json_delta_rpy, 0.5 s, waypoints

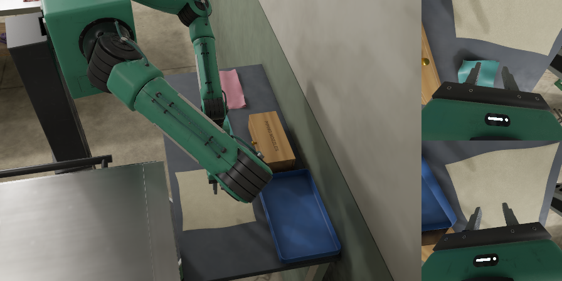R 350 -317 926, 0 0 -100, -98 18 0, 49. L 382 -132 922, 1 1 -100, -98 19 -1, 49. Base. Camera 25 -1081 2126, 23 62 -75, 94 -35 0

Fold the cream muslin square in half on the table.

{"right": {"position": {"x": -43.2, "y": -58.0, "z": -5.2}}, "left": {"position": {"x": -39.1, "y": -56.2, "z": -4.8}}}
